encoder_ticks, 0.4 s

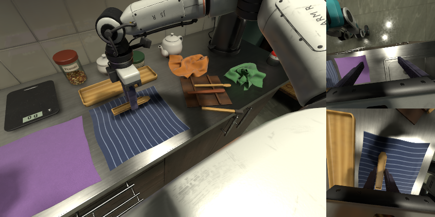R joints 108 27 -115 90 -73 75 -33, 496 -135 953, 0 -1 -100, -100 0 0, 28. L joints 16 121 2 109 125 -97 17, 312 435 1160, 0 0 -100, 0 100 0, 128. Torso joints 383. Base. Head -32 50. Camera 135 -41 1347, 54 -34 -77, -53 -85 0
3278,2358,741,3071,1215,2899,1674,28,2231,3430,2071,3283,3473,939,2241,128,383,0,0,2048,1683,2617

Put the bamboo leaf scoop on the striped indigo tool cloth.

3248,2339,734,3065,1193,2869,1692,23,2232,3429,2070,3283,3473,939,2241,128,383,0,0,2048,1684,2617
